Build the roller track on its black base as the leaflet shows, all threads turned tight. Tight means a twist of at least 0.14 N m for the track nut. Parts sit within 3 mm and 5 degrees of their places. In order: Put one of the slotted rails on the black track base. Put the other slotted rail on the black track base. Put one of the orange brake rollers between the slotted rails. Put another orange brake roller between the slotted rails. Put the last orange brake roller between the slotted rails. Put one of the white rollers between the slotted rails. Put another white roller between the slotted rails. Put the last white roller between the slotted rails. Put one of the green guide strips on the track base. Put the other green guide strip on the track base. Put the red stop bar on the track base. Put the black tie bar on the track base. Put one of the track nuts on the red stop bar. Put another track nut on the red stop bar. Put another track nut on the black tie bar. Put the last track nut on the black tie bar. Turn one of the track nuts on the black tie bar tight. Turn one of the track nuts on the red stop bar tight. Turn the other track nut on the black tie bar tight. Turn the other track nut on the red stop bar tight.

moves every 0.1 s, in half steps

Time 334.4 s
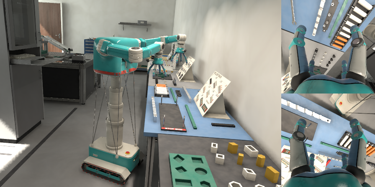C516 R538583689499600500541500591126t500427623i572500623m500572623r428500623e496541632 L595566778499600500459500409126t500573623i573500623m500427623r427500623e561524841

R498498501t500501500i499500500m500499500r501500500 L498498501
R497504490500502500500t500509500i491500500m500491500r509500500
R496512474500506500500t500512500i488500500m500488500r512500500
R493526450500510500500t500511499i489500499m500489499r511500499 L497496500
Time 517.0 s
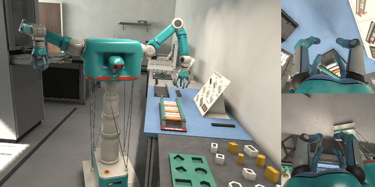C516 R358565580500600500562500579042t500472623i528500623m500527623r472500623e316509638 L593607698496600496599504511056t500535623i535500623m500465623r465500623e573488724

L541500604500470500500
L544502601500470500500
L552508595501468502500
L559514588501468502500
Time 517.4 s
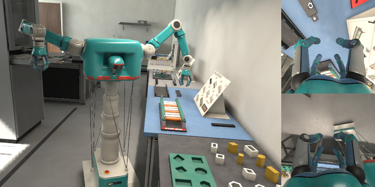C516 R358565580500600500562500579042t500472623i528500623m500527623r472500623e316509638 L603608719497600494594505533056t500535623i535500623m500465623r465500623e571491734

L569520578501472502500
L578524567500474500500
L586530556502476499500
L589534547502476499500
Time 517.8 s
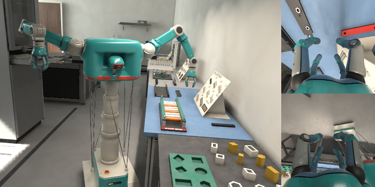C516 R358565580500600500562500579042t500472623i528500623m500527623r472500623e316509638 L619613733497600493586506551056t500535623i535500623m500465623r465500623e578501737

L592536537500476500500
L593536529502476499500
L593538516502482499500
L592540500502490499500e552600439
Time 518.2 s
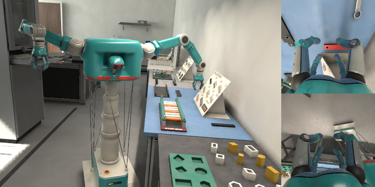C516 R358565580500600500562500579042t500472623i528500623m500527623r472500623e316509638 L639622739497600493576507565056t500535623i535500623m500465623r465500623e590518727

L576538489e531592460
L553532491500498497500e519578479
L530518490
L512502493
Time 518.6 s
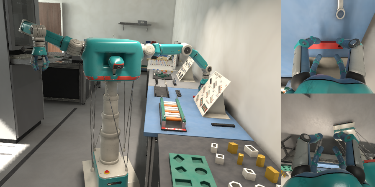C516 R359565580500600500562500579042t500472623i528500623m500527623r472500623e316509638 L651629737498600493575506566056t500535623i535500623m500465623r465500623e595534721

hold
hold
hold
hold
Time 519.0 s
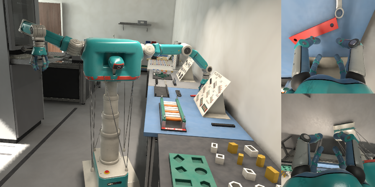C516 R358565580500600500562500579042t500472623i528500623m500527623r472500623e316509638 L651629736499600493575506566056t500535623i535500623m500465623r465500623e595534721

L500498500
hold
L495498504500496500500
L487498512501490502500
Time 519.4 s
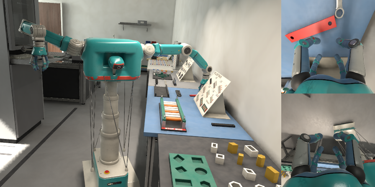C516 R358565580500600500562500579042t500472623i528500623m500527623r472500623e316509638 L651629736499600493574506567056t500535623i535500623m500465623r465500623e595534721

L477500522503482500500
L467502529504474502500
L464500532506470501500
L462500533506470501500
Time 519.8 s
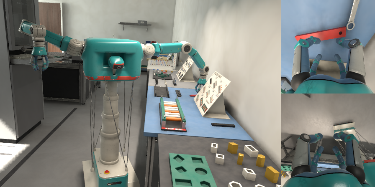C516 R358565580500600500562500579042t500472623i528500623m500527623r472500623e316509638 L645630742499600496561504579056t500535623i535500623m500465623r465500623e594529723

L468500528504474502500
L477500522504480502500
L488500514501488502500
L496498505500496500500
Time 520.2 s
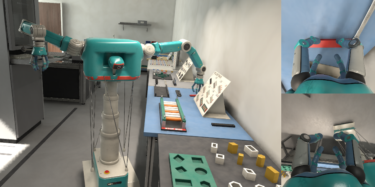C516 R358565580500600500562500579042t500472623i528500623m500527623r472500623e316509638 L639630746498600498548503587056t500535623i535500623m500465623r465500623e593526725

L498498501
hold
hold
hold
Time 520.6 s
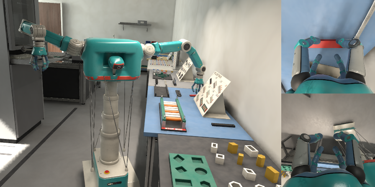C516 R358565580500600500562500579042t500472623i528500623m500527623r472500623e316509638 L639630747498600498548503587056t500535623i535500623m500465623r465500623e593526725

L500514500
L499530498
L499536498
L500530500
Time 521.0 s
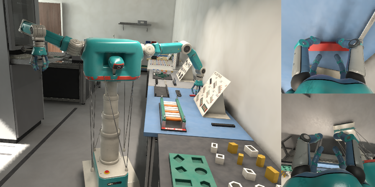C516 R358565580500600500562500579042t500472623i528500623m500527623r472500623e316509638 L639635746498600498548503588056t500535623i535500623m500465623r465500623e594531724

L500516500
L500504500
hold
Lt500497500i496500500m500504500r504500500
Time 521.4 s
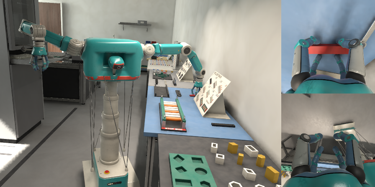C516 R358565580500600500562500579042t500472623i528500623m500527623r472500623e316509638 L639638746498600498548503588056t500535623i535500623m500465623r465500623e595533723

Lt500489500i489500500m500512500r511500500
Lm500511500
Lt500493498i488500497m500512496r512500496
Lt500482492i473500487m500527486r527500486
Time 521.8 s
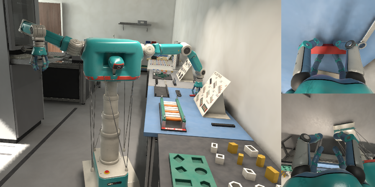C516 R358565580500600500562500579042t500472623i528500623m500527623r472500623e316509638 L639638746498600498548503588038t500526623i526500623m500474623r474500623e595533723

Lt500473484i462500474m500538474r538500474
Li464500476m500535477r535500478
Lt500476487i465500478m500534478r534500479
Li466500478r533500479
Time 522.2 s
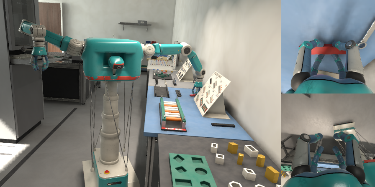C516 R358565580500600500562500579042t500472623i528500623m500527623r472500623e316509638 L639638746498600498548503588033t500524621i524500622m500476622r477500622e595533723

hold
Lt500477488m500533479
L500494500t500478488i467500479r532500480
L500476500m500533480
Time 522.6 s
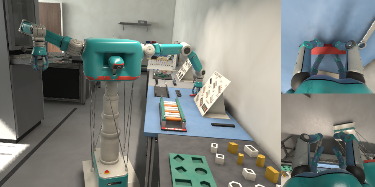C516 R358565580500600500562500579042t500472623i528500623m500527623r472500623e316509638 L639638746498600498548503588033t500524621i524500622m500476622r477500622e595533723

L498454501
L498426501
L498406501
L498394501
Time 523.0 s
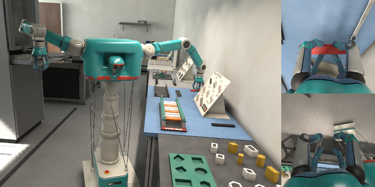C516 R358565580500600500562500579042t500472623i528500623m500527623r472500623e316509638 L639623746498600498549502587033t500524621i524500622m500477622r477500622e591520727

L497392500
L499392498498500501500
L499392498t500479489i468500480m500532480r531500481
L500390500
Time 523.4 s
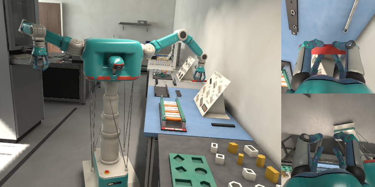C516 R358565580500600500562500579042t500472623i528500623m500527623r472500623e316509638 L639600746498600498549503587033t500524621i524500622m500477622r477500622e583505732

L498390501
L498392497
L496394491
L488404469
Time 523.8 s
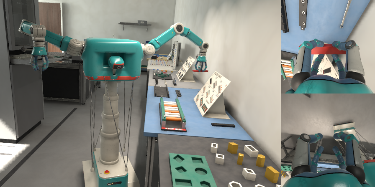C516 R358565580500600500562500579042t500472623i528500623m500527623r472500623e316509638 L639577745498600498549503587033t500524621i524500622m500477622r477500622e575494733

L477420448
L467448425500502500500
L461478409499506498500
L458498402497506500500
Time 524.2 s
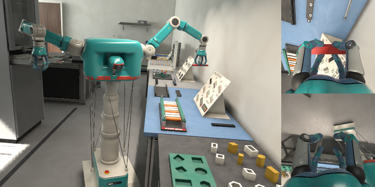C516 R358565580500600500562500579042t500472623i528500623m500527623r472500623e316509638 L632566731498600499551502586033t500524621i524500622m500477622r477500622e566483729

L458506402498504501500e476474488
L456508403498504501500e482492513
L457510400498506501500e489502525
L457508400500506500500e495502511
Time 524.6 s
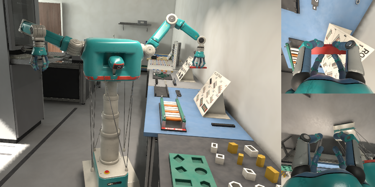C516 R358565580500600500562500579042t500472623i528500623m500527623r472500623e316509638 L623568710498600499554502584033t500524621i524500622m500477622r477500622e562480730

L458508402500504500500e502498493
L455510401498504501500e511506495
L457510400498504501500e522520506
L458508402498506501500e534532510
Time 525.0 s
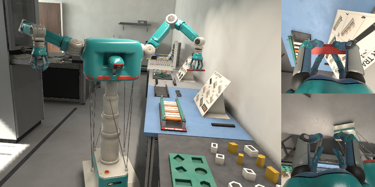C516 R358565580500600500562500579042t500472623i528500623m500527623r472500623e316509638 L613570688498600500557501582033t500524621i524500622m500477622r477500622e564482729

L458508402e538528494
L457508400500504500500e540524476
L456508399500506500500
L457508400498506501500
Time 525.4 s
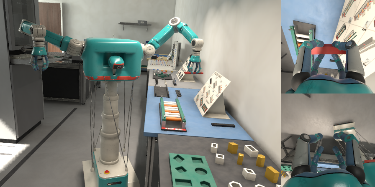C516 R358565580500600500562500579042t500472623i528500623m500527623r472500623e316509638 L604572667499600500561501580033t500524621i524500622m500477622r477500622e573488725

L459508406498504501500
L465508422498504501500e561570475
L471506437500504500500e567594486
L475504446498504501500
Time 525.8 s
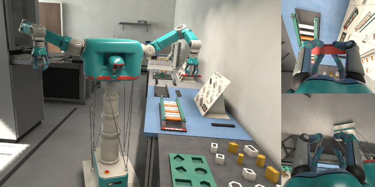C516 R358565580500600500562500579042t500472623i528500623m500527623r472500623e316508639 L596574650499600500563501578033t500524621i524500622m500477622r477500622e586503720

L475504446e566654472
L473504436500502500500e555658440
L468506422500504500500e534618411
L461508412500506500500e516580397
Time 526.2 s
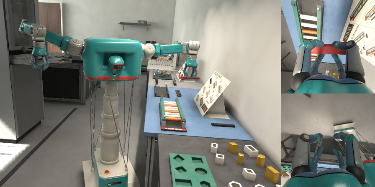C516 R359565580500600500562500579042t500472623i528500623m500527623r472500623e316508639 L591575636498600500564501577033t500524621i524500622m500477622r477500622e597532708

L457508407500506500500e504550390
L456506403499506498500e494530390
L456508403499504498500e487514398
L456508403500504500500i467501479m501532480r531501482e479514397
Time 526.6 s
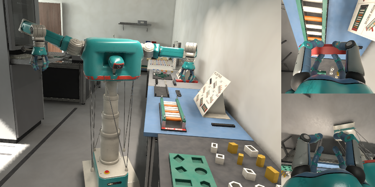C516 R358565580500600500562500579042t500472623i528500623m500527623r472500623e316508639 L582577616499600500567501574033t500524621i524500622m500477622r477500622e597540685

L459508403500506500500e474504403
L459508403i467501479m501532480r531501482e466496403
L459506403497504500500i468501479m501532480r531501482e460502408
L459508403497506500500i468501479m501532480r530501482
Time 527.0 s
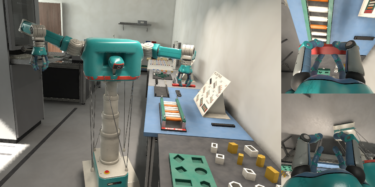C516 R358565580500600500562500579042t500472623i528500623m500527623r472500623e316508638 L573579594499600500570501572033t500524621i524500622m500477622r477500622e589541664

L458508402499506498500i468501480m501531481r530501482
L459510403499504498500i468501480m501531481r530501482
L459514406499504498500i468501480m501531481r530501482
L467524420499506498500i468501480m501531481r530501483
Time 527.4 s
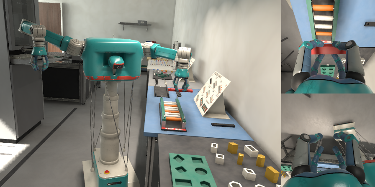C516 R358565580500600500562500579042t500472623i528500623m500527623r472500623e316508638 L564583573499600501572500569033t500524621i524500622m500477622r477500622e575541644

L474532437i468501480m501531481r530501483
L484538457497502500500i468501480m501531481r530501482
L490538473i468501480m502531481r530501482
L494542485i468501480m502531481r530501482
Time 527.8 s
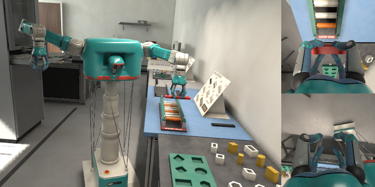C516 R358565580500600500562500579042t500472623i528500623m500527623r472500623e316508638 L560591563499600500574500567033t500524621i524500622m500477622r477500622e564543635

L495544489t500479490i468501480m502531481r530501482
L495544494i468501480m502531481r530501482
L499544498i468501480m502531481r530501483
L498546501t500480490i468501481m502531482r530501483
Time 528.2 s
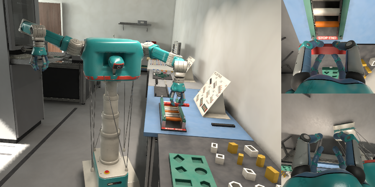C516 R358565580500600500562500579042t500472623i528500623m500527623r472500623e316508638 L559601561499600500574501567033t500524622i524500622m500477622r477500622e561548633

L500546503i469501481m502530482r529501483
L501542502t500481490i469501481m502530482r528501483
L501538502i470501482m502529483r528501484
L498522501i470501482m502529483r528501484
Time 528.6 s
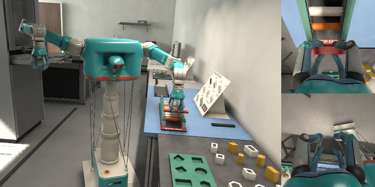C516 R358565580500600500562500579042t500472623i528500623m500527623r472500623e316508638 L559611561499600500574501567034t500524622i524500622m500477622r477500622e559552633

L498508501i470501482m502529483r528501484
Li470501482m502529483r528501484
Li470501482m502529483r528501484
Li470501482m502529483r528501484
L498498501500502500500i470501482m502529483r528502484
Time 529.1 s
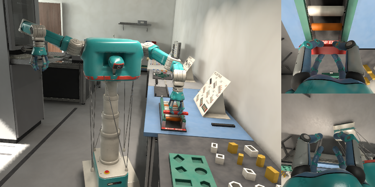C516 R358565580500600500562500579042t500472623i528500623m500527623r472500623e316508638 L559613561499600500574501567034t500524622i524500622m500477622r477500622e559553633

L496500501i470501482m502529483r528502484
L493502500i470501482m502529483r528502484
L494504502i470502482m502529483r528502484
L497506502i470502482m502529483r528502484
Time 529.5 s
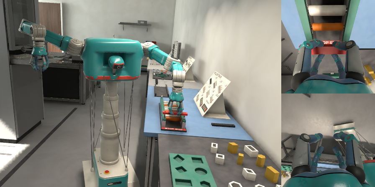C516 R358565580500600500562500579042t500472623i528500623m500527623r472500623e316508638 L558614561499600500574501567034t500524622i524500622m500477622r477500622e559553633

L498506501i470502482m502529483r528502484
L498506501i470502482m502529483r528502484
L500506500498500501500i470502482m502529484r528502485
L501504502i470502482m502529484r528502485
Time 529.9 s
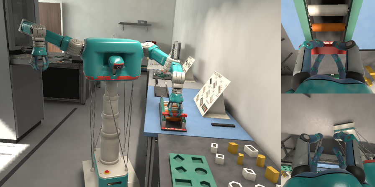C516 R358565580500600500562500579042t500472623i528500623m500527623r472500623e316508638 L558616560499600500574501567034t500524622i524500622m500477622r477500622e558554633

Li470502482m502529484r528502485
Li470502482m502529483r528502484
Li470502482m502529483r528502484
Lt500481491i470502483m502529484r528502485
L498500501i470502483m502529484r528502485
L498504501502500499500i470502483m502528484r527502485
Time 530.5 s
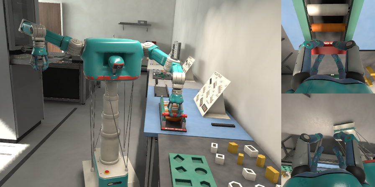C516 R358565580500600500562500579042t500472623i528500623m500527623r472500623e316508638 L557617561498600500574501567034t500524622i524500622m500477622r477500622e558555633

L498508501i471502483m503528484r527502485
L498508501t500482491i471502483m503528484r527502485
L498508501i471502483m503528484r527502485
L498508501i471502483m503528484r527502485
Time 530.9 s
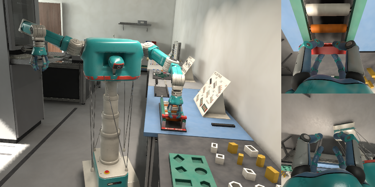C516 R358565580500600500562500579042t500472623i528500623m500527623r472500623e316508638 L557619560499600500574501567034t500524622i524500622m500477622r477500622e557556632

L498508501i471502483m503528484r527502485
L500508503i471502483m503528484r527502485
L500504503i471502483m503528484r527502485
Li471502483m503528484r527502485
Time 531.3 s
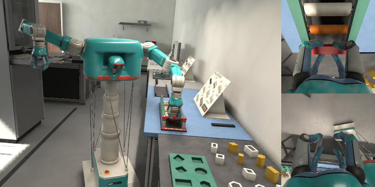C516 R358565580500600500562500579042t500472623i528500623m500527623r472500623e316508638 L557621561499600500574501567034t500524622i524500622m500477622r477500622e556557632

Li471502483m503528484r527502485
Li471502483m503528484r527502485
Lt500483492i473502485m502525486r525502487
L500498500t500492497i487501495m501512495r512501495
Lt500501500i501500500m500500501r500500501
Lt500502500i502500500m500498500r498500500
L500500503t500502500i502500500m500497500r498500500
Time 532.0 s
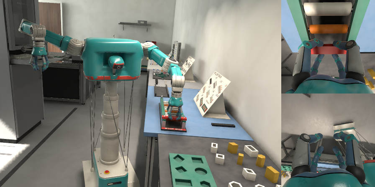C516 R358565580500600500562500579042t500472623i528500623m500527623r472500623e316508638 L557621560499600500574501567038t500526622i526500622m500475623r475500623e556556632

Lt500502500i502500500m500497500r497500500
Lt500502500i502500500m500498500r498500500
Li502500500
L501482502i501500500
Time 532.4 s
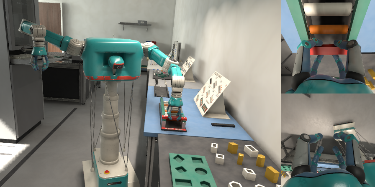C516 R358565580500600500562500579042t500472623i528500623m500527623r472500623e316508638 L557621561499600500574501567043t500528622i528500622m500472623r473500623e556557632

L501462504t500499500
L508444524500496500500
L516440553500492500500t500501500i501500500m500498500r497500500
L527442577500490500500t500503501i502500501m500497501
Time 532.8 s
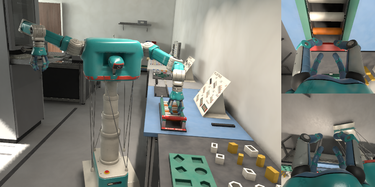C516 R358565580500600500562500579042t500472623i528500623m500527623r472500623e316508638 L559611566499600500572500569043t500528622i529500622m500472623r472500623e566554638

L530444589500490500500
L530446592500490500500t500502501i502500501r498500501
L530448592500490500500m500499500
L530448592501488502500r499500500
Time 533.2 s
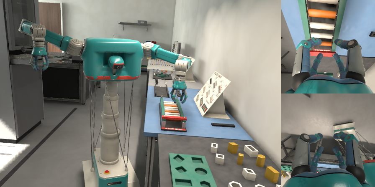C516 R358565580500600500562500579042t500472623i528500623m500527623r472500623e316508638 L566600585501600499567500574048t500531623i531500623m500469623r469500623e584550656

L530448592501488502500
L528448593501490502500e544478584
L528448593501490502500
L528448593501490502500
